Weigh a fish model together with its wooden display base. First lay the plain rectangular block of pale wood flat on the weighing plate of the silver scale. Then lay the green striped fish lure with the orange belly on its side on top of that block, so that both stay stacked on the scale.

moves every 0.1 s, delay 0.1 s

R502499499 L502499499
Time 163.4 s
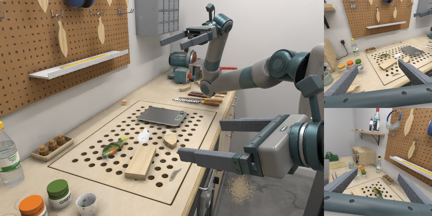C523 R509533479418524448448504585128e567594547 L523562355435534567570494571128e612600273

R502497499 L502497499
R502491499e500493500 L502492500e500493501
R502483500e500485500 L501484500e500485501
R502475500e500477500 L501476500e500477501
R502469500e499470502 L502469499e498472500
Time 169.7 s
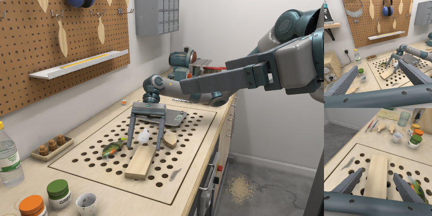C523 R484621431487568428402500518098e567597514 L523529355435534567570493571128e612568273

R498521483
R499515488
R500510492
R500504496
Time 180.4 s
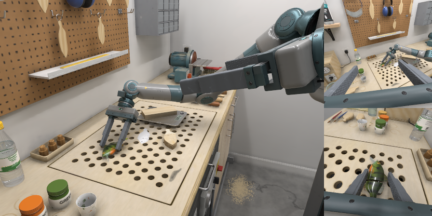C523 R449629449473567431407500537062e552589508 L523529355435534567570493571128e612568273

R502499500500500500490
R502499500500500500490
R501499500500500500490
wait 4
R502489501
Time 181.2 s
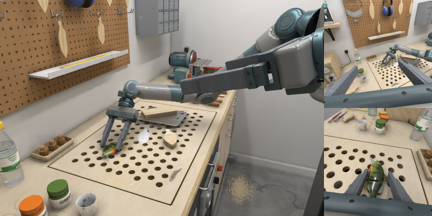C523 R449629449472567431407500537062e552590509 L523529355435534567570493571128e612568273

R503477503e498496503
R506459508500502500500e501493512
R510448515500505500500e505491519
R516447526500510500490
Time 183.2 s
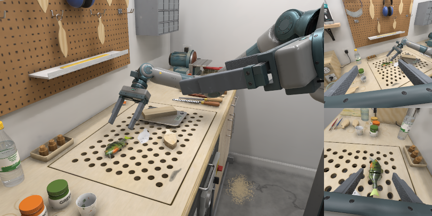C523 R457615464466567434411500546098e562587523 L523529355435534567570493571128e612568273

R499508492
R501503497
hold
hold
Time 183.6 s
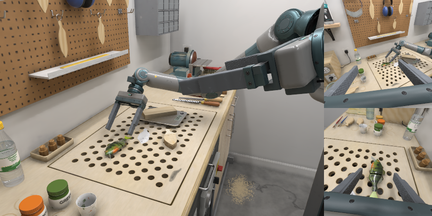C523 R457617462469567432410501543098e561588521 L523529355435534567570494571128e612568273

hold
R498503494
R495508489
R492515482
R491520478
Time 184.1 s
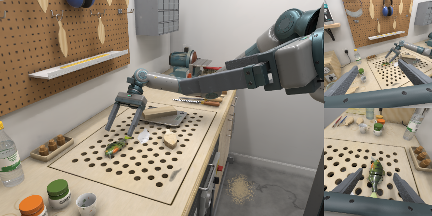C523 R455619460468567433410500543098e559589518 L523529355435534567570494571128e612568273

R491522478e491510476
R493519482
R496515488
R498509493
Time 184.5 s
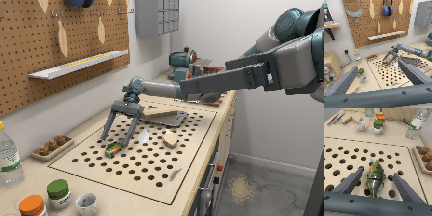C523 R452627453469567432410501543098e557591512 L523529355435534567570493571128e612568273

R500505496
hold
hold
hold
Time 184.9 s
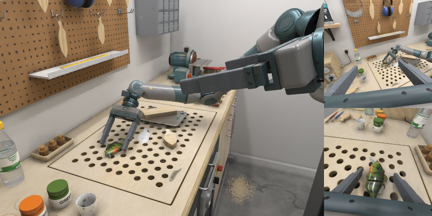C523 R452629452468567433410501543098e557592511 L523529355435534567570494571128e612568273

hold
R501498500501500501460
R501498500501500501460
R501498500500500500460
R501499500500500500460
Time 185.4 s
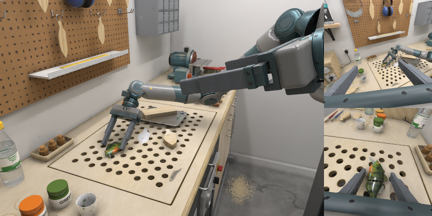C523 R451629452468567433410500543063e557592511 L523529355435534567570493571128e612568273

R501499500500500500490
R501498499500500500490
R501498499500500500490
hold
R501499500
hold
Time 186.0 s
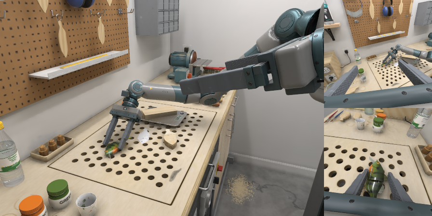C523 R451629452468567433410500543062e557592511 L523529355435534567570493571128e612568273

hold
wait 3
R502489501
R503478503
R506461508500502500500
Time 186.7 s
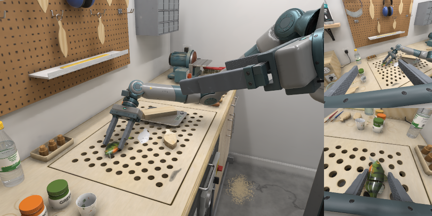C523 R451627452468567433410500543062e557591512 L523529355435534567570493571128e612568273

R510451514500505500500e505490519
R515448525500509500500e515492527
R521454536499513500500e525495532
R526468546499516500500e536497536
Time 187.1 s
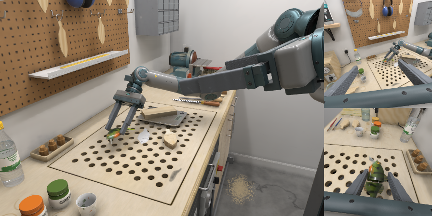C523 R455611460462567437414500552062e561588521 L523529355435534568570493571128e612568273

R530480552499517500500e544500535
R531490556500517500500e549502531
R532494558500517500500e550503527
R532496558500518500500e551504522
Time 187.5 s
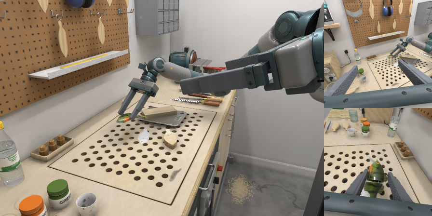C523 R465605479449567446427500568062e578589533 L523529355435534568570494571128e613568273

R532498558500518500500e551506518
R532499558500518500500e550507513
R533500559500518500500e548507509
R533502559500518500500e548508504
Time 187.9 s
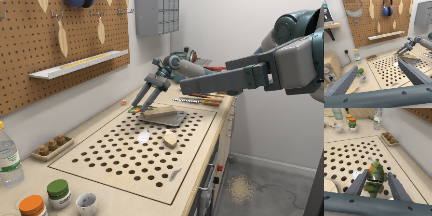C523 R476605499439566457443500582062e596591539 L523529355435534568570493571128e612568273

R533505559500518499500e546509501
R531509555500517499500
R529512550501515500500
R522513539501512500500
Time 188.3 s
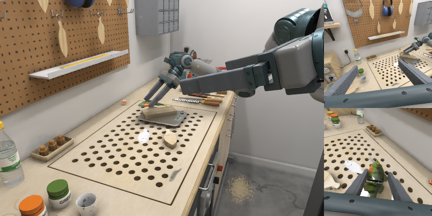C523 R487607518432567470460500592062e612594539 L523529355435534568570493571128e612568273

R516511527501509500500
R509506514
hold
R502500501
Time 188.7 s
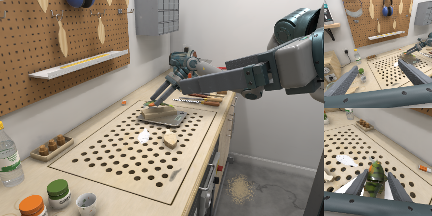C523 R491610525430567476468500595062e617595537 L523529355435534567570493571128e612568273

hold
R501499500
R501500500
R501506500
R501512499
R501517499
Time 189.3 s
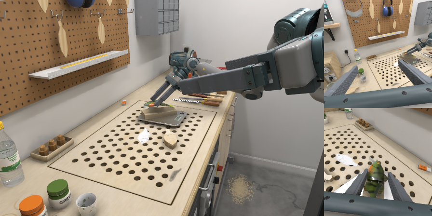C523 R490611526430567476468500595062e617595537 L523529355435534567570493571128e612568273

R501518499
R501514499
R501510500
hold
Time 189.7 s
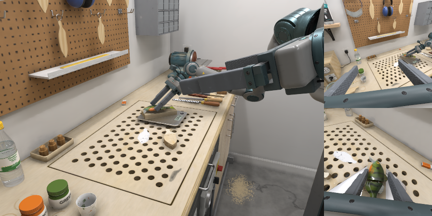C523 R490618525430567476468499595062e619598535 L523529355435534567570493571128e612568273

hold
hold
R502500499500500500536
hold
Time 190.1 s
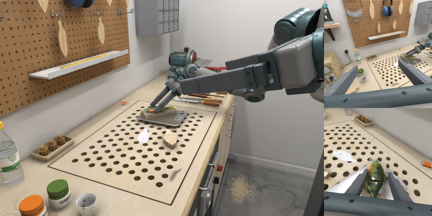C523 R490619526429567476468500595062e619598534 L523529355435534567570494571128e612568273

hold
hold
R503494500
R506486501
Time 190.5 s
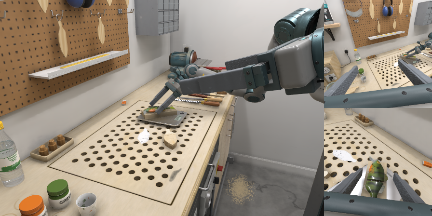C523 R490619525430567476468500595098e619598534 L523529355435534567570493571128e612568273

R514474502
R523463503
R532456503500500500500
R539453503
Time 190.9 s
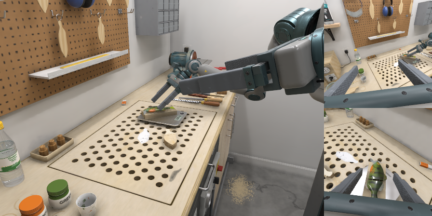C523 R494612526429567476468500595098e622596537 L523529355435534567570493571128e612568273

R542457501
R541464500
R534473499
R525481499
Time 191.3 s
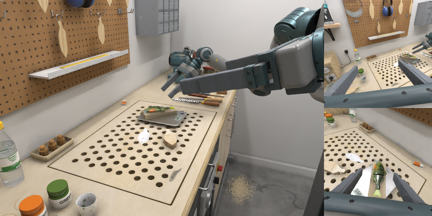C523 R507597527429567477468500595098e631591540 L523529355435534567570494571128e612568273

R516488499
hold
hold
hold
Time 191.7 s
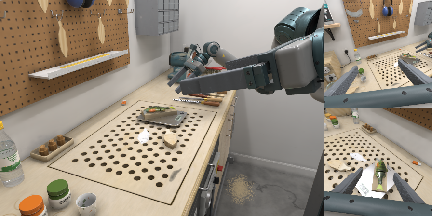C523 R514593527429567477468500595098e635590541 L523529355435534567570493571128e612568273

hold
hold
hold
hold
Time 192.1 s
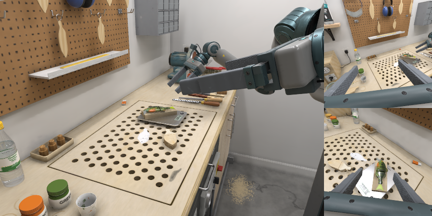C523 R514593527430567476468500595098e635590541 L523529355435534567570493571128e612568273

hold
hold
hold
hold
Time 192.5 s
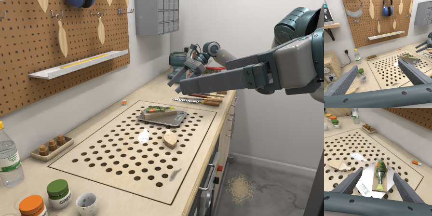C523 R514593527430567476468500595098e635590541 L523529355435534567570493571128e612568273

done
